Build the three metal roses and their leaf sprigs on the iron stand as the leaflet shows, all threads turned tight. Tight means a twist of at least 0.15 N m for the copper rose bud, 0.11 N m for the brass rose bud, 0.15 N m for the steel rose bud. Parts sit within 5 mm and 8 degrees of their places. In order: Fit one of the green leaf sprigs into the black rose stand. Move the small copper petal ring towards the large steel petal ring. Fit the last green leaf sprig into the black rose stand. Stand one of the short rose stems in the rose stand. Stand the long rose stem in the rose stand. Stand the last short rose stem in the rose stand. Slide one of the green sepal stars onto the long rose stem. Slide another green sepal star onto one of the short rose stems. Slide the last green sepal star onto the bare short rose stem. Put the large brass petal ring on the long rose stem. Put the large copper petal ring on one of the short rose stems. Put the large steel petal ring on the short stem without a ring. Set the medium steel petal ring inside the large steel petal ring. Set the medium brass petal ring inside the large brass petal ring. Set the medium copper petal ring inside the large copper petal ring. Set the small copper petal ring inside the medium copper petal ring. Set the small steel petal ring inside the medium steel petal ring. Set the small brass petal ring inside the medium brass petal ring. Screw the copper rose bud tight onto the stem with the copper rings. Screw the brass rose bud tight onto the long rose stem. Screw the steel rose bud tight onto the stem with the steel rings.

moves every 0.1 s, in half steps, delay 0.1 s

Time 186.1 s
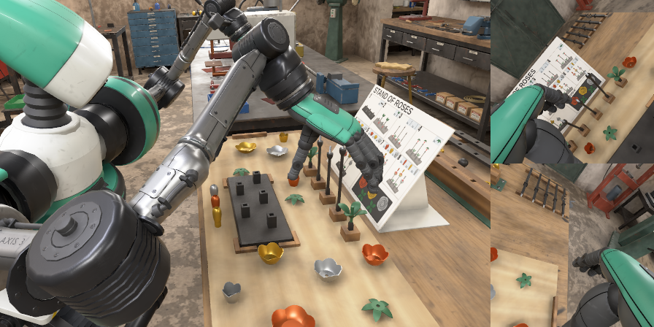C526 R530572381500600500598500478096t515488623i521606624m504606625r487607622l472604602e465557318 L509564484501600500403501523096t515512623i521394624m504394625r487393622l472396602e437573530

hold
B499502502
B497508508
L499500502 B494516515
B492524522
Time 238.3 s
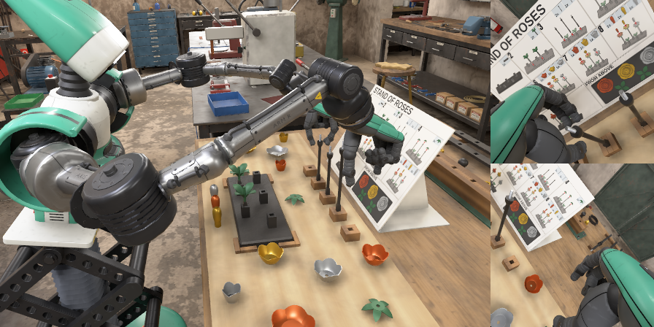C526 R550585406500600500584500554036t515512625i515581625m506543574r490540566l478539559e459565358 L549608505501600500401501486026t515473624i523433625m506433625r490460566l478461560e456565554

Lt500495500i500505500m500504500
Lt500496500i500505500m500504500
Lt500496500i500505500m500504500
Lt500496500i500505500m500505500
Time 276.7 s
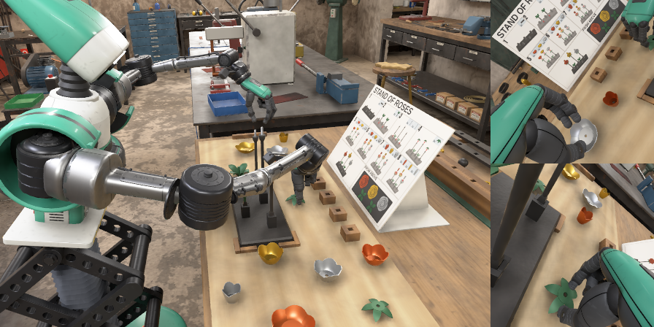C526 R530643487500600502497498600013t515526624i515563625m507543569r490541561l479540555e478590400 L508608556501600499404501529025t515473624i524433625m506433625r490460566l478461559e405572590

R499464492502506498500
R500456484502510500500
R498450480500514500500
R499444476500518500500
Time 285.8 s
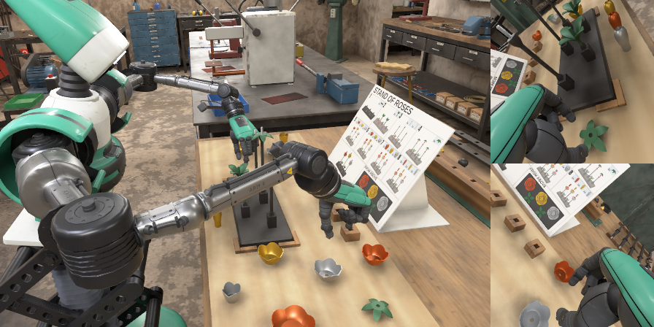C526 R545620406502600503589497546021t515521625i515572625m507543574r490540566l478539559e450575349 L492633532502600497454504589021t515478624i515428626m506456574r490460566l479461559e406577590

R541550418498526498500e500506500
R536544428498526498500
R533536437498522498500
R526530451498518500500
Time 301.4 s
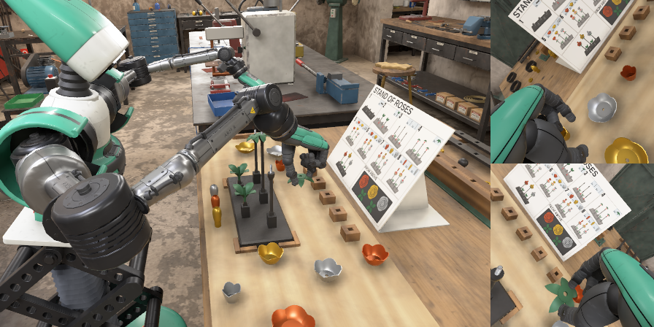C526 R524596433504600501584496554012t515527625i516564626m507544568r490541561l479540555e453567352 L505608576501600499404501529022t515479625i515427626m506456574r490460566l478461559e400573590

R464470556500478500500
R466484551500480502500
R473494541500484502500
R481512530502486500500
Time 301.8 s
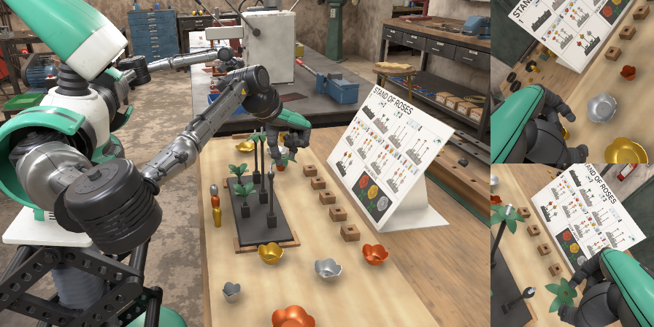C526 R517592444503600501575497566012t515527625i516564626m507544568r490541561l479540555e456565355 L505608576501600499404501529022t515479625i515427626m506456574r490460566l478461559e400573590

R488518519502490500500
hold
R498500502500498500500
Rt502505499i500495499
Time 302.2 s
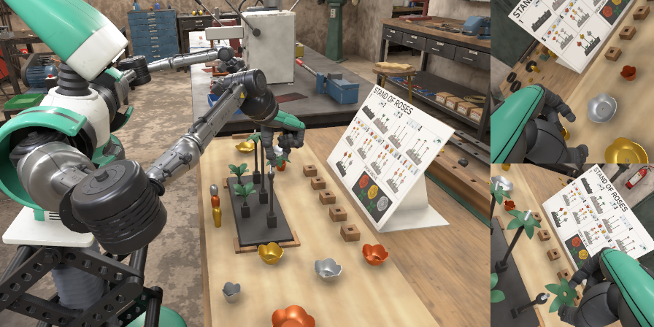C526 R515594446503600502572497569012t515527625i516564626m507544568r490541561l479540555e457566355 L505608576501600499404501529022t515479625i515427626m506456574r490460566l478461559e400573590

hold
R496500502502498500500
R485500506506496503500
R481504510506496505500
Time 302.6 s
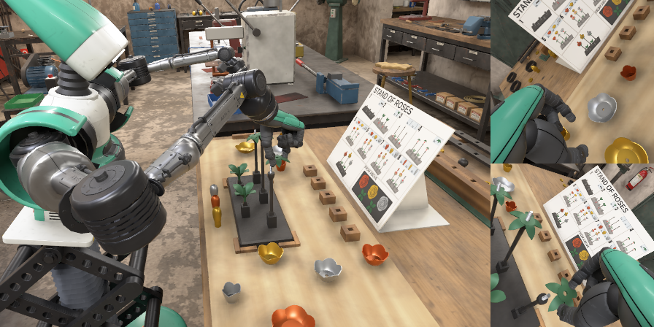C526 R514594447502600504571496570013t516527625i515564626m507544568r490541561l479540555e456566355 L505608576501600499404501529022t515479625i515427626m506456574r490460566l478461559e400573590

R485506508504498502500
R491510505502498502500
R496514502502498500500
R498516500
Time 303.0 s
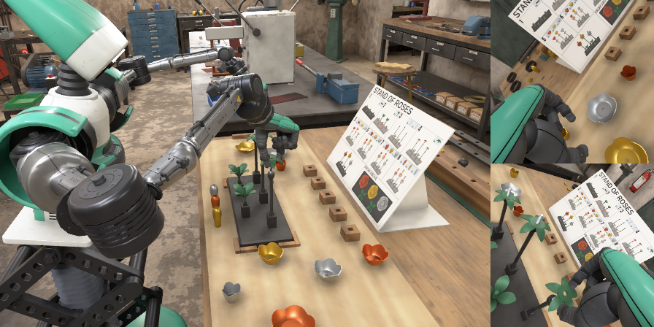C526 R512596448501600506570496571013t516527625i515564626m507544568r490541561l479540555e456567354 L505608577501600499404501529022t515479625i515427626m506456574r490460566l478461559e400573590

R500514500t499505499
R500514500
R500514500
R500512500
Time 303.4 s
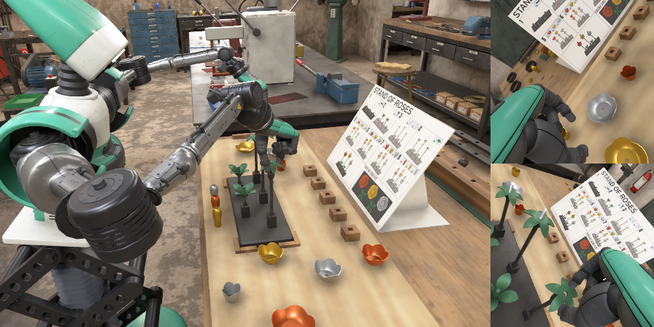C526 R512599448501600506570495571012t515527625i515564626m507544568r490541561l479540555e455569354 L505608576501600499404501529022t515479625i515427626m506456574r490460566l478461559e400573590

hold
hold
hold
R498506500
R500512500
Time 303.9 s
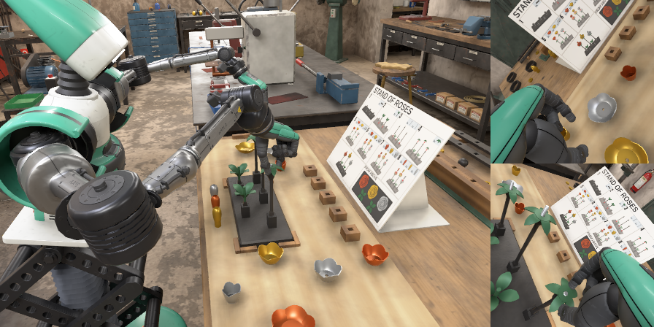C526 R512600448501600506570495571012t515527625i515564626m507544568r490541561l479540555e455569354 L505608576501600499404501529022t515479625i515427626m506456574r490460566l478461559e400573590

R500514500
R500512500
R498512500
R500508500
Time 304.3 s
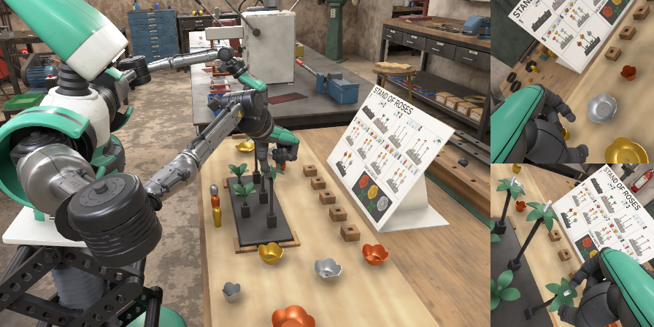C526 R512603448501600506570495571012t515527625i515564626m507544568r490541561l479540555e455570353 L505608576501600499404501529022t515479625i515427626m506456574r490460566l478461559e400573590

R500504498
hold
hold
hold
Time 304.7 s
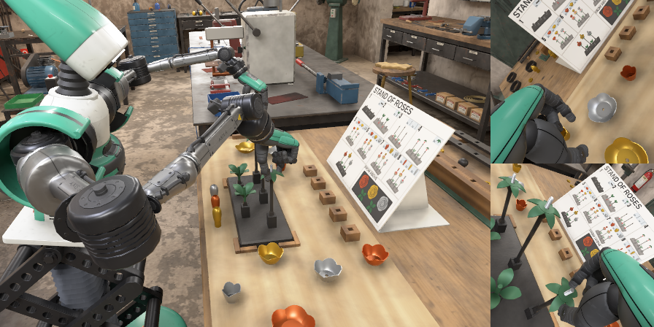C526 R512604448501600506570495571012t515527625i515564626m507544568r490541561l479540555e455570353 L505608576501600499404501529022t515479625i515427626m506456574r490460566l478461559e400573590

Lt500501500i500499500m500500501
Lt500508501i501491501m500499510
Lt500520501i503479501m499486535
Lt500527499i507474499m498463546
Lt500524498i504480498m499443536
Li505488498m502458515
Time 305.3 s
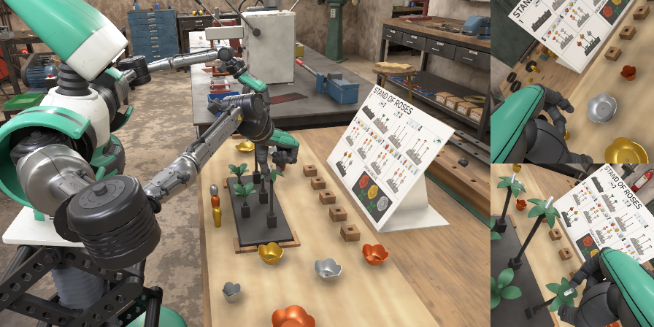C526 R512604448501600506570495571012t515527625i515564626m507544568r490541561l479540555e455570353 L505608576501600499404501529070t515502625i520402626m504431619r490460566l478461559e400573590

Lt500506498m502475501
Lm501489499
Lt500501500
Lm500498500
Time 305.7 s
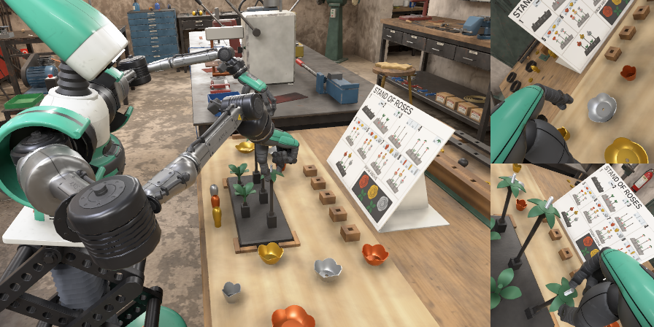C526 R512604448501600506570495571012t515527625i515564626m507544568r490541561l479540555e455570353 L505608576501600499404501529096t515512623i523396625m506395625r490460566l478461559e400573590

hold
hold
Rt500502499i500497499 L490520499500494500500t500495501i500505500m500505500
Rt500499500i500499500 L480542498500488500500
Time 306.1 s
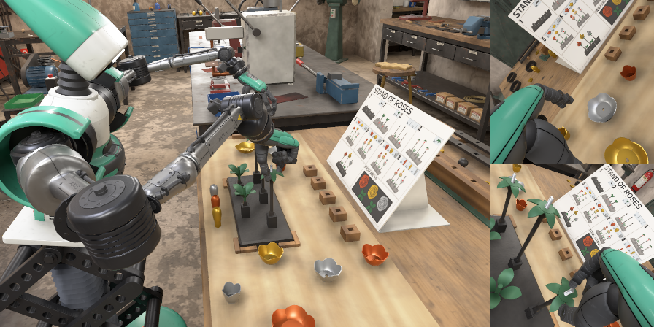C526 R512604448501600506570495571012t515527625i515564626m507544568r490541561l479540555e455570353 L505608576501600499404501529096t515512623i523396625m506394625r490460566l478461559e399573590

Ri500501500 L470560497500482498500t500495501i501503500m500505500
R500496502t500499500i500502500 L466564496500480498500t500496500i501498498m500504500
R500482500t500498500i500503500 L466564496500480500500t500497500i501496498
R500466500t500497500i500503500e502484502 L470558495500484500500i500495498
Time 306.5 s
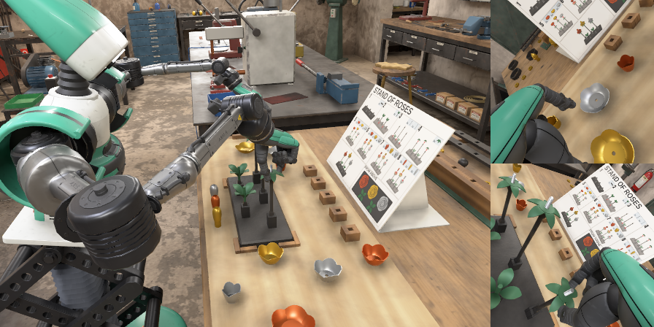C526 R512604448501600506570495571015t515525625i515566626m507544568r490541561l479540555e455570353 L499621576501600500401501517087t515505624i524405627m506401625r490460566l478461559e390575591

R498452500t500495500i500507500m500500502r500500502l500500502e502476504 L476548495500486500500t500495501m500503500
R498450498t500497500i500505500 L482538498500490500500t499500500i500493498m500501500
R504460484500502500500m500500502r500500503 L490518501500494500500t500501500i500496498
R510480467498504500500t501501500m499500504l500500502 L496508500
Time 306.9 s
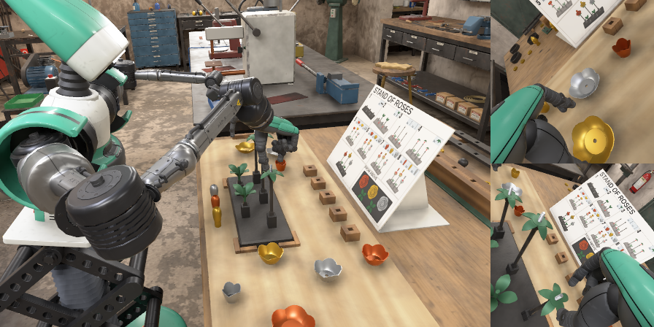C526 R512594448501600506570495571022t514521625i515572626m507544570r490541563l478540557e455566354 L495630575502600500400502508085t515502625i523403627m506403625r490460566l478461559e387575591

R514494447498506502500r500500502
R518504432498506502500t500501500i500499500r500500502 L500500498
R521512418498506500500m500500501l501499501 Li501496498
R524516410498508500500 Lt500498500i501492498m500501500
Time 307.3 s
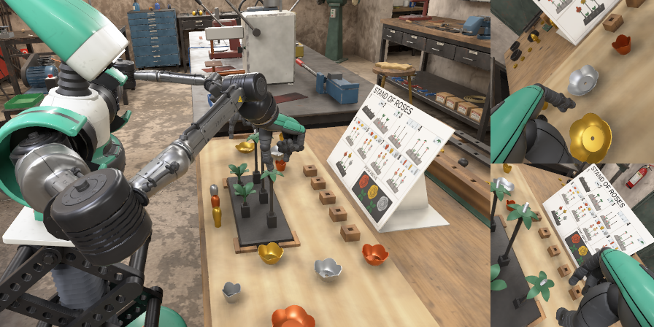C526 R515594436500600504573497568021t515522625i515572626m506543574r490541565l478540558e449568349 L495631575501600500400501507085t515504624i523405627m506403625r490460566l478461559e387575591

R527520404498508500500 Lt500493501i500494499m500503500r500500499l501500499
R527524404498508500500 Lt500489501i500499499m500505500r500500497l501500497
R527526402498508502500 Lt500503500i500502499m500498500r500500501l500500501
R527524404496508502500 Li500502499
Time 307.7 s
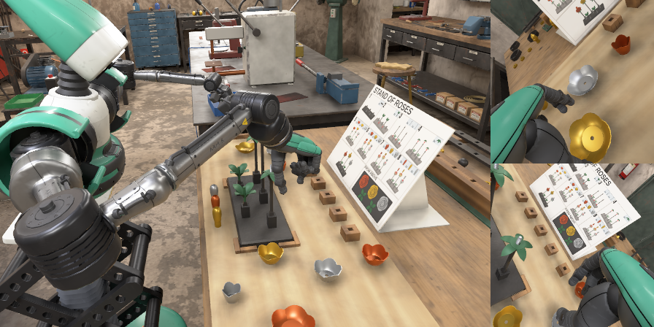C526 R521598417501600503576497564021t515522625i515572626m506543574r490541566l479539559e441571343 L494631575501600500400501507077t515496625i523402626m506406625r490460564l479461558e387575591

R527524404496510500500 Lr500500502l500500502
R525526404498510500500
R524526406498508500500
R524526410496508500500
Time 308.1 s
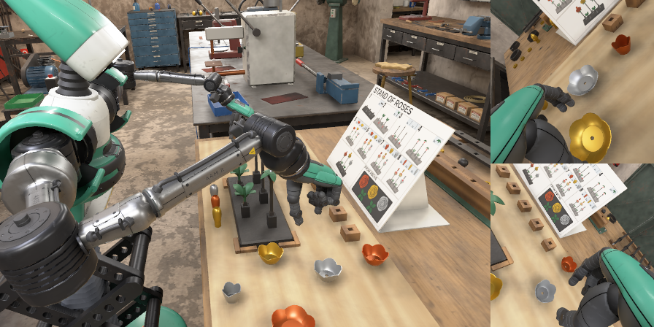C526 R526604397500600502581499559021t515522625i515572626m506543574r490541566l479539559e435573340 L494631575501600500400501507087t515504625i523403625m506402625r490460566l479461560e387575591

R523522422496508500500
R519520434498506502500
R514514447498504500500
R511512459498504500500
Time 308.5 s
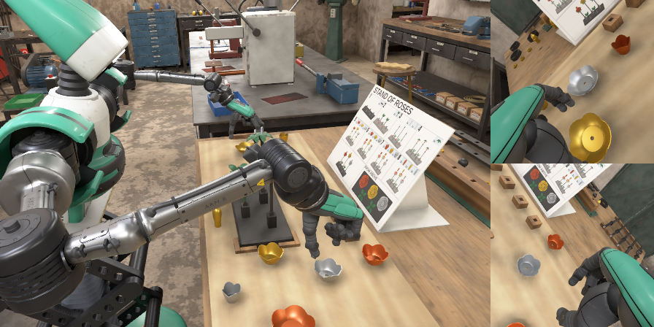C526 R531608381500600500583500556021t515522625i515572626m506543574r490541566l479539559e433574340 L495631575501600500400501507087t515504625i523403625m506402625r490460566l479461560e387575591

R505506476
hold
R500498500
hold
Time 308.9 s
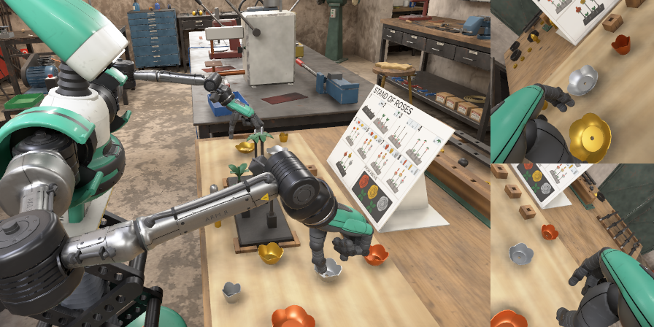C526 R532610377500600499584500555021t515522625i515572626m506543574r490541566l479539559e433574339 L495631575501600500400501507087t515504625i523403625m506402625r490460566l479461560e387575591

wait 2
L500512500500498500500
L502526502
L500534502500498500500
L500532500
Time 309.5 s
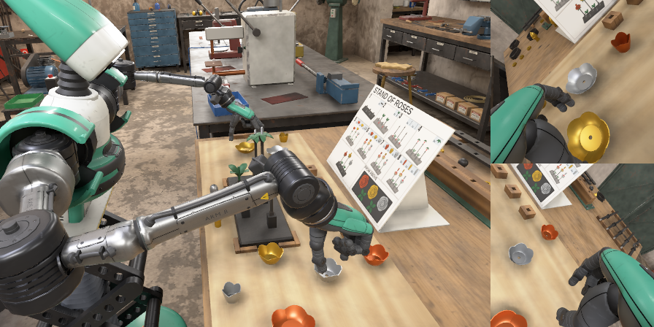C526 R532609377500600499584500554021t515522625i515572626m506543574r490541566l479539559e433574339 L495634575501600500400501506087t515504625i523403625m506402625r490460566l479461560e387575591

L500530500
L500526500
L500520500
L500516500
